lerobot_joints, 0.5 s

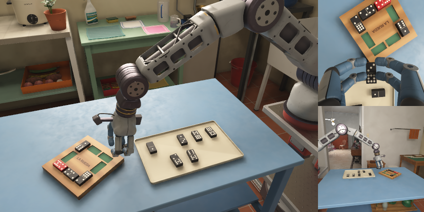R joints 1 49 73 -4 45 90, 1044 -27 74, 24 -6 -97, 2 -100 7, 16, tips 18 -16 131, 18 16 130, -18 17 131, -18 -17 131. Torso joints 367. Base. Camera 1101 560 644, -26 -78 -57, -95 32 -1
{"j1.pos": 1.1, "j2.pos": 48.6, "j3.pos": 72.5, "j4.pos": -4.4, "j5.pos": 44.9, "j6.pos": 89.9, "grip.pos": 13, "thumb_x.pos": 18.4, "thumb_y.pos": -16.2, "thumb_z.pos": 130.8, "index_x.pos": 18.4, "index_y.pos": 15.9, "index_z.pos": 130.4, "middle_x.pos": -18.4, "middle_y.pos": 17.5, "middle_z.pos": 131.3, "ring_x.pos": -18.4, "ring_y.pos": -17.3, "ring_z.pos": 131.1, "t1.pos": 367.2, "forward.pos": 0.0, "left.pos": 0.0, "turn_left.pos": 0.0}

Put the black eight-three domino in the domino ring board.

{"j1.pos": -0.2, "j2.pos": 56.5, "j3.pos": 59.8, "j4.pos": -20.3, "j5.pos": 51.3, "j6.pos": 145.6, "grip.pos": 13, "thumb_x.pos": 18.4, "thumb_y.pos": -16.2, "thumb_z.pos": 130.8, "index_x.pos": 18.4, "index_y.pos": 16.1, "index_z.pos": 130.6, "middle_x.pos": -18.4, "middle_y.pos": 9.4, "middle_z.pos": 127.3, "ring_x.pos": -18.4, "ring_y.pos": -10.4, "ring_z.pos": 128.1, "t1.pos": 367.2, "forward.pos": 0.0, "left.pos": 0.0, "turn_left.pos": 0.0}
